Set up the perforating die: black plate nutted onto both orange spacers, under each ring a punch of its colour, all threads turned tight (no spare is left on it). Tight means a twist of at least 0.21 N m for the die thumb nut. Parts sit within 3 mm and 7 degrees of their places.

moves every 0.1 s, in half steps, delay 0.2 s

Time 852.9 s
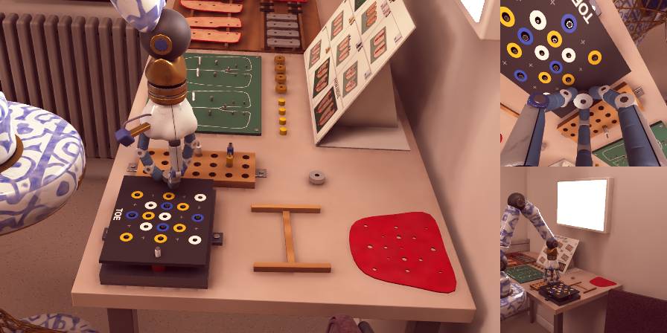C535 R471654464500600500477500597023t500481647i517508647m483512647e416531468

R502500500500604502500
R502500498500604502500
R500500498500604500500i485495493
R500500498500604500500
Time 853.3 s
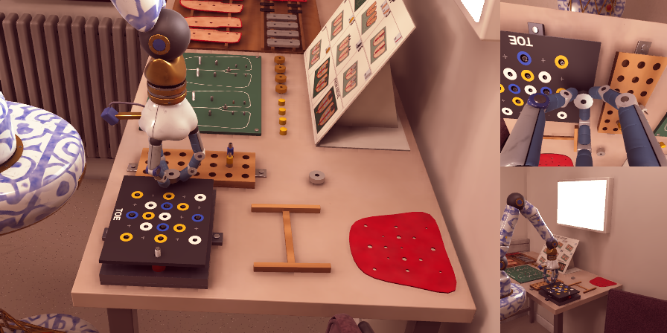C535 R471654465500600500551500586023t500481646i517508646m483512647e416531471

R500500498500604502500
R500500498500604502500
R500500498500604500500e503502520
R500500498500604500500i483495492
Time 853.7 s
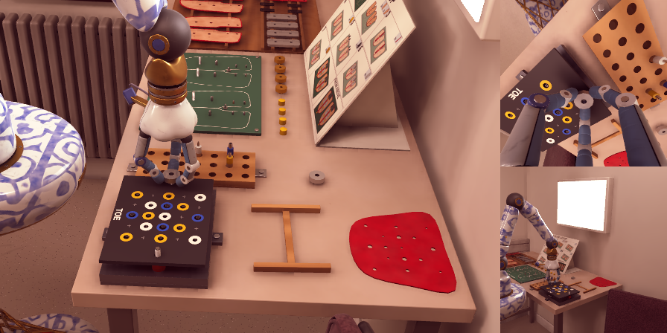C535 R471654465500600500597500526023t500481646i518508647m484512647e416531473

R500500498500604502500
R499500496500604502500
R498500496498604500500i483496493m514488492
R498500498498604500500
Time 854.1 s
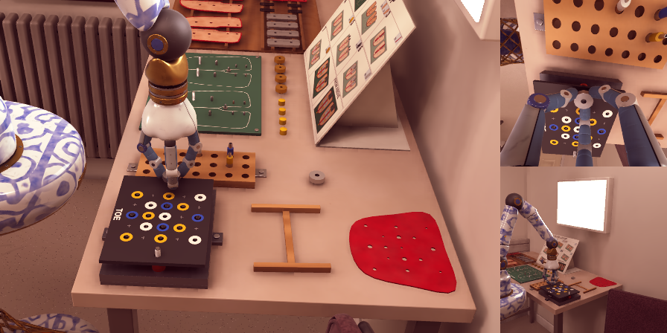C535 R471654465500600500587500452023t500481646i518508647m484512647e417532477

R498500498500604500500
R498500498500604500500
R496500499500606502500
R496500499500604502500
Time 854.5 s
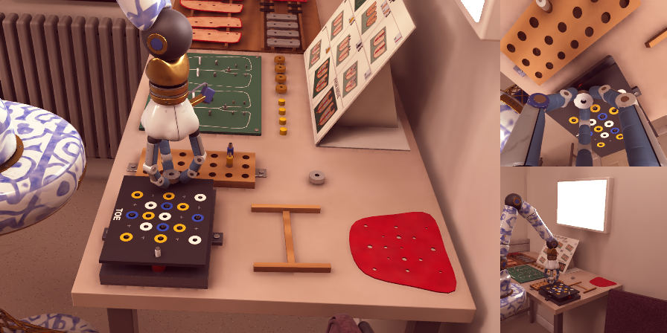C535 R471654465500600500529500404023t500481646i518508647m484512647e417532480

R496500499500604500500
R496500499500604500500i483497492
R496500499500604502500
R496500501500604502500e507510535
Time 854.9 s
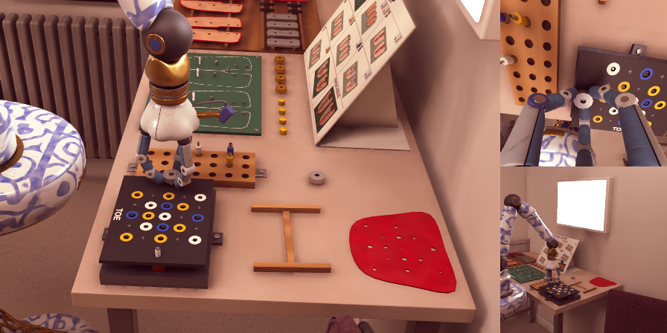C535 R471654464500600500453500412023t500481646i517508647m484511647e418533484

R496500501500604502500
R496500501500594500500
R498500502498556500500
R498500502498520502500t501512495i484497493m516490491
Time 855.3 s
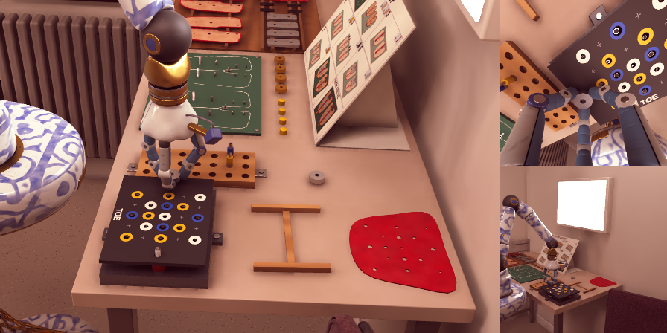C535 R471654464500600501405500469023t500481647i517508646m483511647e419534491

hold
hold
R498500500500492500500t500508497i489497496m512492494
R498500502500482500500t500502499i497499499m503498499
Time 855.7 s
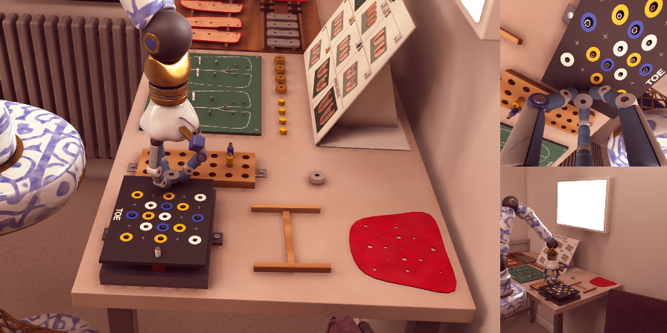C535 R471654464500600500400500495023t500481646i517508646m483511647e420535493

R498500502500464500500t500499500i501500500m499500500
R498500500500442500500t500499500i501500500m499501500
R498500500500414500500t500498500i501501500m499501500
R498500500502394500500t500498500i502501500m498502500
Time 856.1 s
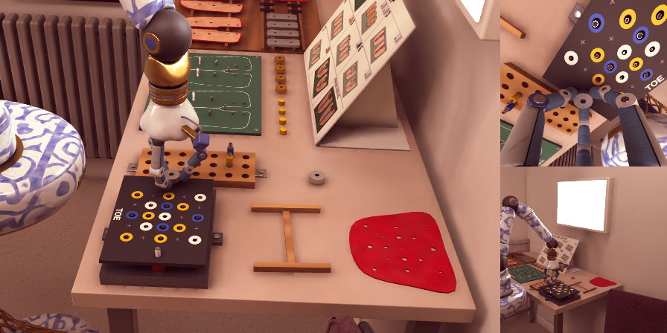C535 R471654464500600500402500481025t500480647i518509647m482511647e419535492

R498500500502386500500t500496499i505503499m496503499
R500500500500384500500t500496499i504503499m496502499
R500500500500384500500t500497500
R500498500500384500500t500499500i501502500m499500500
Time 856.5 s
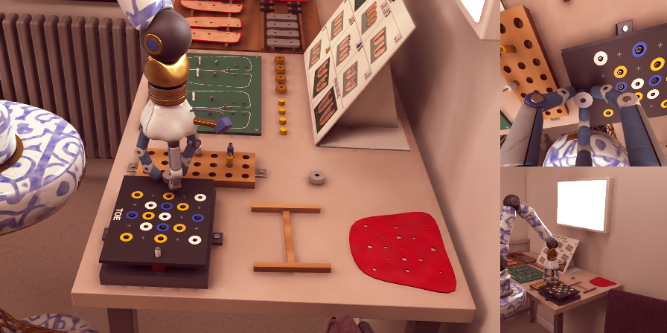C535 R471654464500600500439500421031t500476647i520510647m480513647e418533486

R500498500500384498500m500499500
R500500500502384500500
R500500498500384500500
R500500500500384500500
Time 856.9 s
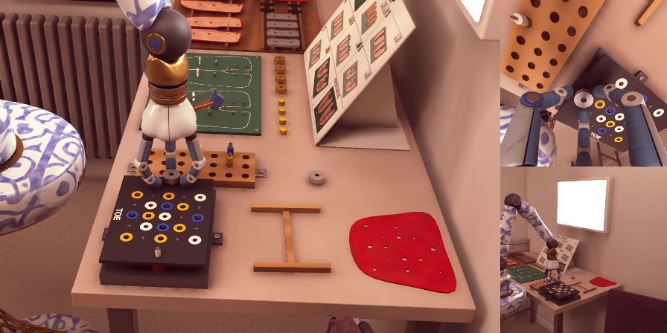C535 R471654464500600500521500402037t500474646i523513646m477514647e417532481

R500498500500386500500
R500498500502384500500
R500500500502384500500
R500500500500384500500
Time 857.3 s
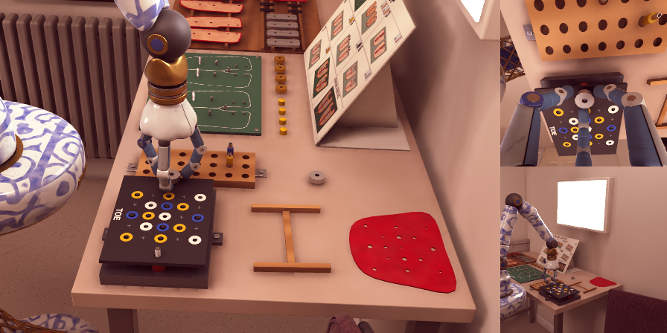C535 R471654464500600499587500452036t500474646i522513646m478513647e417531477

R500500500500384500500
R500500500500386500500
R500500500500384500500
R500500500500384500500
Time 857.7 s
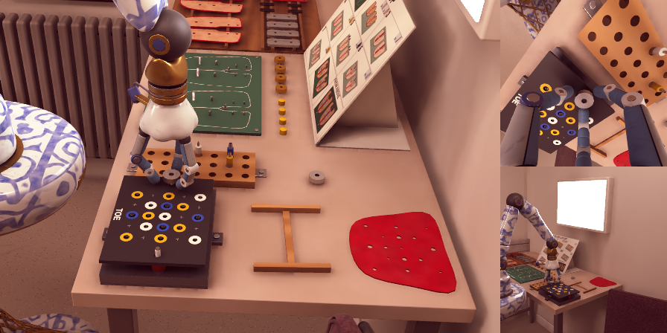C535 R471654464500600500594500535036t500474646i522513646m478513647e417531473

R500498500500384500500
R500498500500384500500
R500500498500384500500
R500500500500384500500
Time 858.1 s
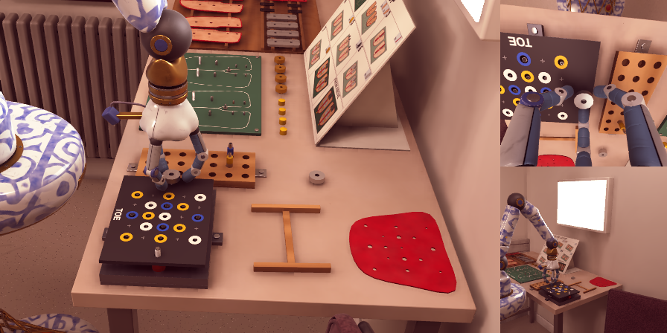C535 R471654464500600500534500594036t500474646i522513646m478513647e416531470

R500500500500384500500
R500500500502384500500
R500500500502384500500
R500500500500392498500
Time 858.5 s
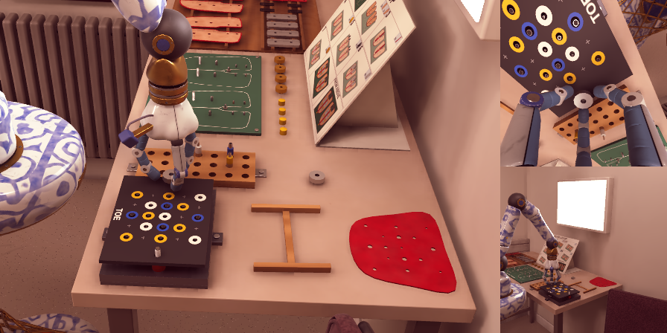C535 R471654464500600500451500587036t500474646i522513646m478513647e416531467

R500500500500432498500
R500498500500476500500
hold
hold
